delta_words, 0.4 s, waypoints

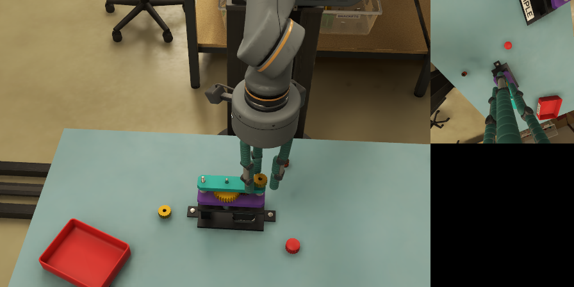R 61 737 551, 0 100 1, 17 1 -98, 35. Base. Camera 857, -2 76 65, 100 2 0

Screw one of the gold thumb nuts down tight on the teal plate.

R right 1 cw 13 close 15
